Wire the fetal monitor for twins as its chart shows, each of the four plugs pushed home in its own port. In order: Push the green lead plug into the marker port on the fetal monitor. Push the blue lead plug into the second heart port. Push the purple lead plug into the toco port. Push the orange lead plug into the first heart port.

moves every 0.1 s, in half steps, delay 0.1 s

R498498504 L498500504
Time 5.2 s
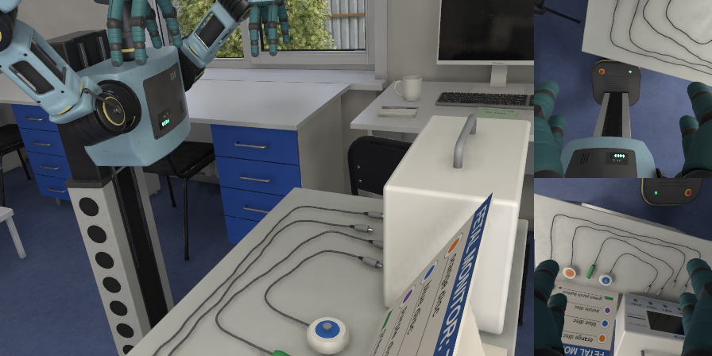C524 R453527437500600500523500597111t519434631i519566631m481566631r481434631e388509449 L499541507500600500477500403112t519566631i519434631m481434631r481566631e481522573

B502496495
B506487482
B512475465
L498500490 B518464449
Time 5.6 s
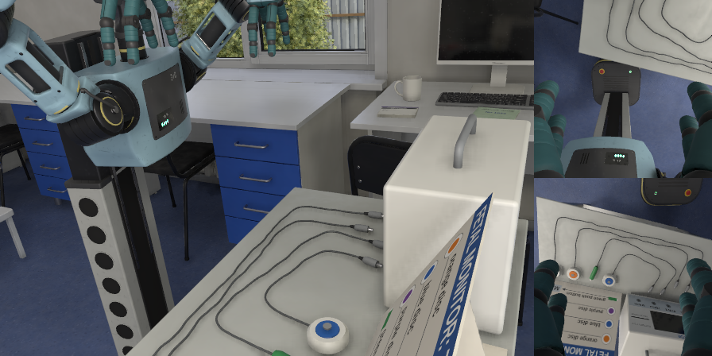C524 R451526434500600500527500596111t519434631i519566631m481566631r481434631e386509447 L499541502500600499473499404112t519566631i519434631m481434631r481566631e482522569

B521455438
B523450432
B523450432
B521455437
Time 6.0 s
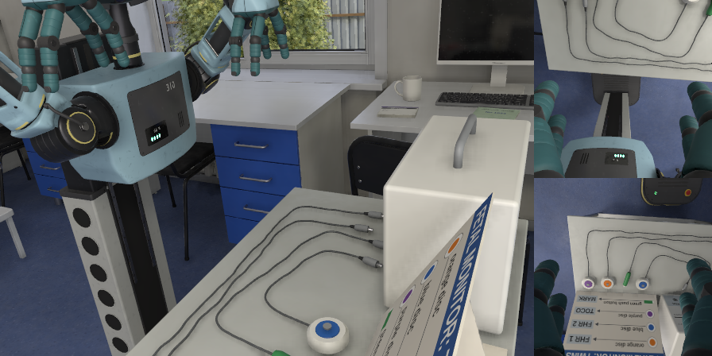C524 R434527404500600501543500590111t519434631i519566631m481566631r481434631e374509432 L493542463500600500457500410112t519566631i519434631m481434631r481566631e488522536

B517463448
B512474463
B506487481
hold
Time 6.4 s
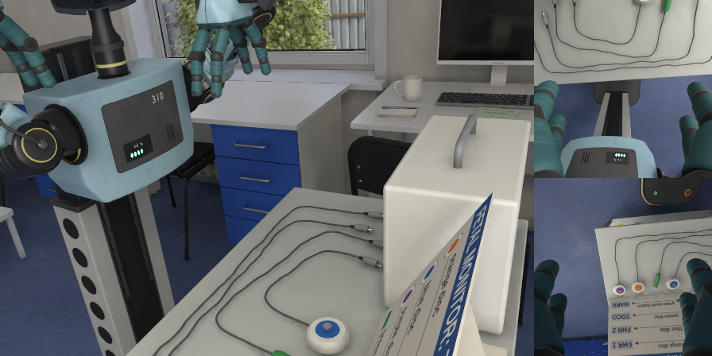C524 R416527386500600501555499583111t519434631i519566631m481566631r481434631e359509421 L483541436500600501445501417112t519566631i519434631m481434631r481566631e489521507

hold
hold
hold
hold
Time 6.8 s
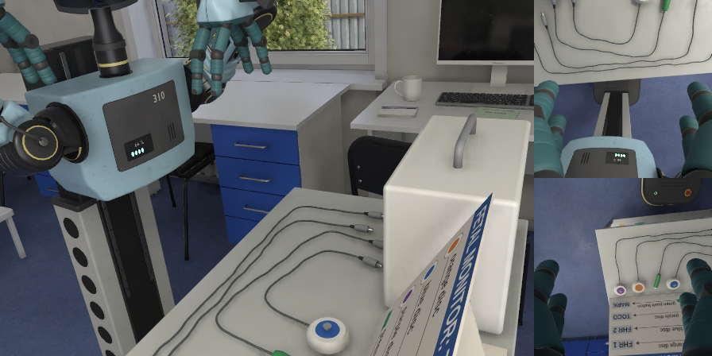C524 R417526388500600500555500583111t519434631i519566631m481566631r481434631e359509421 L484541438500600500445500417112t519566631i519434631m481434631r481566631e489522505

hold
hold
hold
R499498506
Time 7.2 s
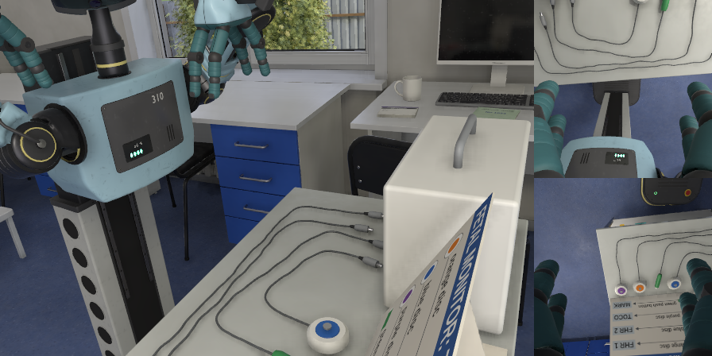C524 R416527387500600500555500583111t519434631i519566631m481566631r481434631e359509421 L483541437500600500445500417112t519566631i519434631m481434631r481566631e489522505

hold
hold
hold
hold
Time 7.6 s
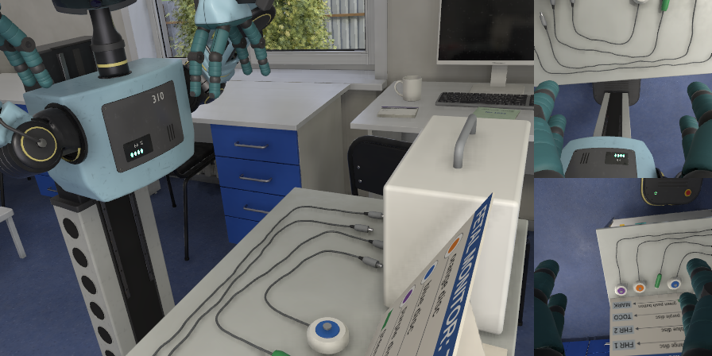C524 R416527387500600500555500583111t519434631i519566631m481566631r481434631e359509421 L483541437500600500445500417112t519566631i519434631m481434631r481566631e489522505

hold
hold
hold
hold
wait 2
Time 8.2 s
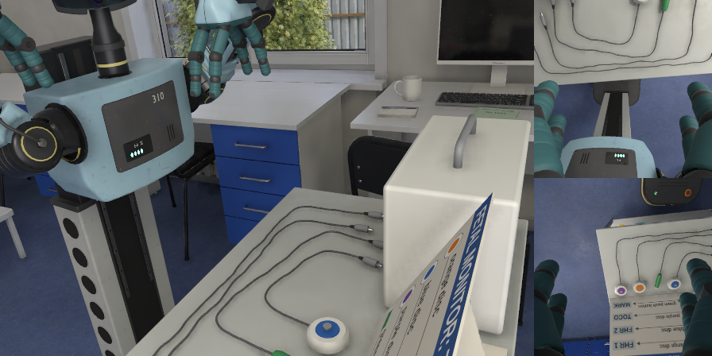C524 R416527387500600500555500583111t519434631i519566631m481566631r481434631e359509421 L483541437500600500445500417112t519566631i519434631m481434631r481566631e489522505

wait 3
L508512508500488500500t500498501i500502501m500502501r500498501
L518528514500472500500t500494502i500510503m500510503r500490503e519494526
L536552522500448500500t500496501i500506502m500506502r500494502e532488547
L550570531500428500500t500489503i500517504m500517504r500483504e541490560
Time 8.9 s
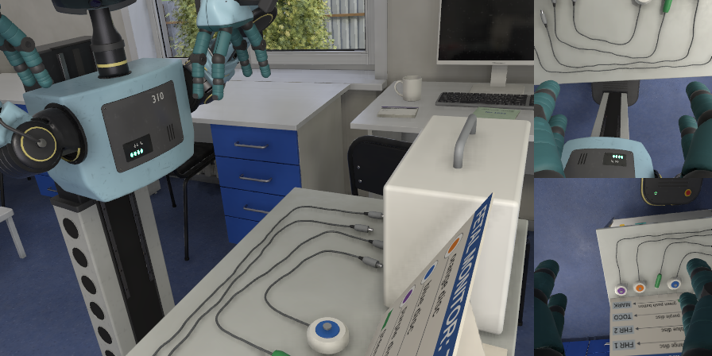C524 R416527387500600500555500583111t519434631i519566631m481566631r481434631e359509421 L484543437500600500449500414112t519564632i519436632m481436632r481564632e490522506

L562586538500412500500t500499499i500500498m500500498r500500498
L567596541500402500500t500494498i500504497m500504497r500496497
L571602542500398500500t500500499i500500499m500500499r500500499
L571604542500394500500t500500498i500499498m500499498r500501498
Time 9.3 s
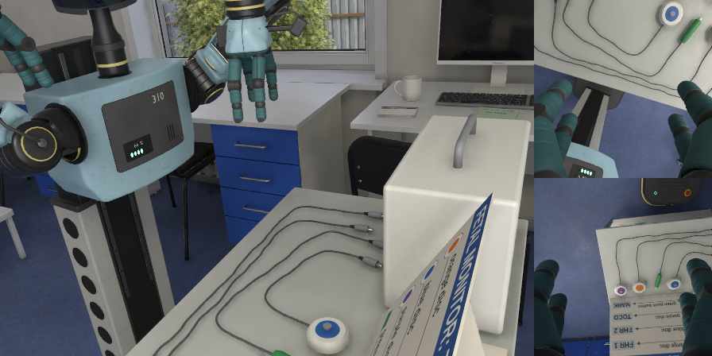C524 R416527387500600500555500583111t519434631i519566631m481566631r481434631e359509421 L493555442500600500489500401097t519558632i519444633m481444633r481556633e498521516

L571606542500394500500t500497499i500502499m500502499r500498499
L571606542500394500500t500491499i500508499m500507499r500492499e535516550
L571606542500394500500t500496501i500505501m500505501r500495501
L571604542500394500500t500489501i500518501m500518501r500482501
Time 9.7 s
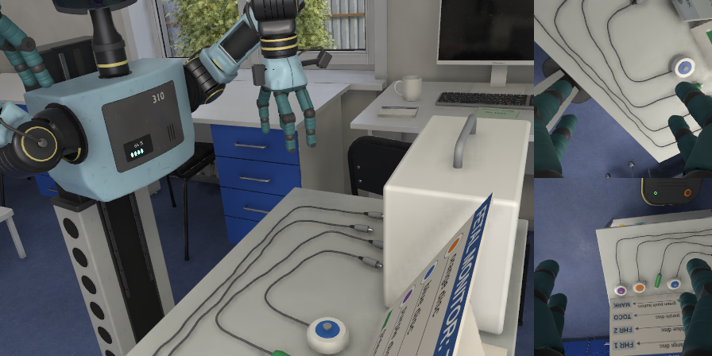C524 R416527387500600500555500583111t519434631i519566631m481566631r481434631e359509420 L504572448500600500545500410090t519553631i519447631m481447631r481553631e505524524

L573604543500394500500t500495500i500504500m500504500r500496500
L573604543500394500500t500493497i500506496m500506496r500494496
L573604543501394498500t500496495i500501495m500501495r500499495
L570604544501394498500t500495492i500504492m500504492r500496492
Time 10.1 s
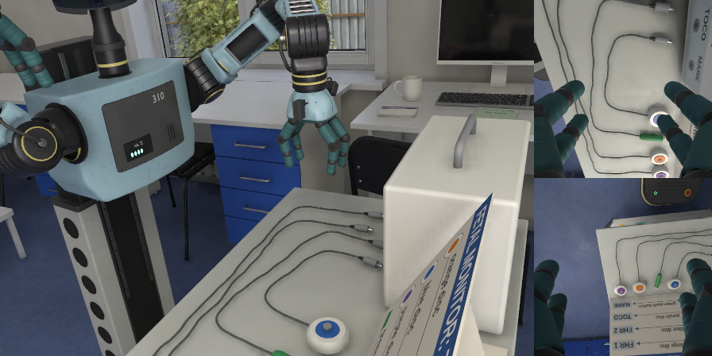C524 R416527387500600500555500583111t519434631i519566631m481566631r481434631e358509420 L516588454499600500586501449071t519545631i519457632m481457632r481543632e509527530

L571604542501394498500t500495491i500504491m500504491r500496491
L571606542498394499500t500495491i500512485m500513485r500488485e529544519
L573606543498394499500t500494493i500505492m500505492r500495492e535560520
L573604543501396498500t500493494i500505494m500505494r500495494e535568520
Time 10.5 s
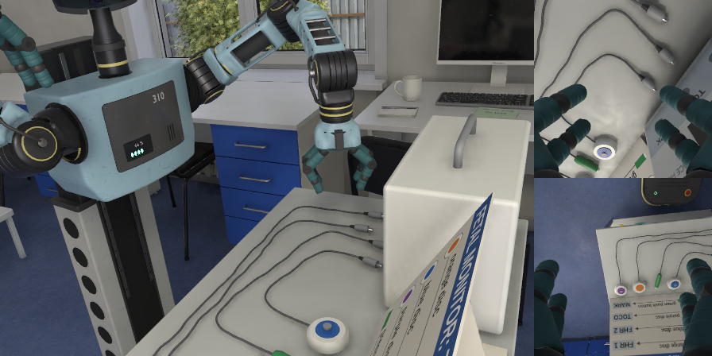C524 R416527387500600500555500583111t519434631i519566631m481566631r481434631e358509420 L527605460499600500600501504058t519538621i519463622m481463622r481537622e513532533

L567600541501400498500t500493494i500505495m500505495r500495495e533572519
L563590536501408498500t500494495r500494495e528570515
L548572530499426497500t500496496i500505496m500505496e519550511
L536554522499446497500t500499500i500501500m500501500r500499500
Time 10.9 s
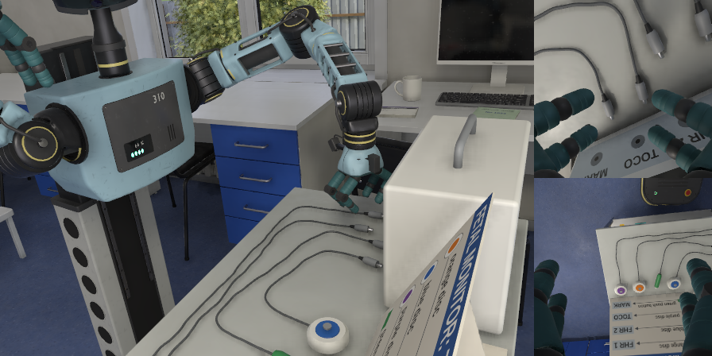C524 R417527387500600500555500583111t519434631i519566631m481566631r481434631e359509421 L538621466499600500583500556042t519529614i519471614m481471614r481529614e518543536

L520530515498468499500t500495498i500508497m500508497r500493497
Lt500499498i500501498m500501498r500499498
L503504503500494500500t500496498i500506497m500506497r500493497
Lt500501500i500498500m500498500r500501500
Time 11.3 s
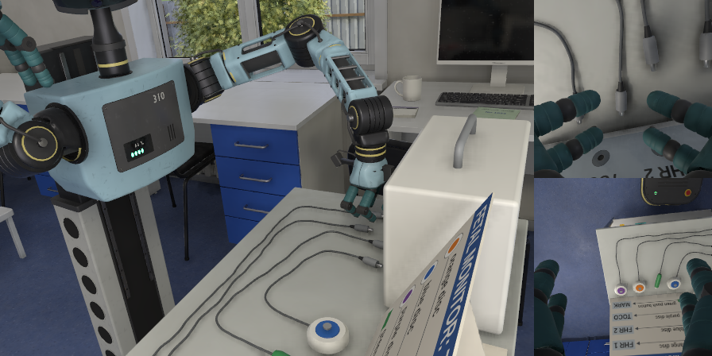C524 R416527387500600500555500583111t519434631i519566631m481566631r481434631e358509421 L543628469500600500567500574033t519525611i519476611m481476611r481525611e520547537

Lt500501500i500498500m500498500r500502500
hold
hold
hold
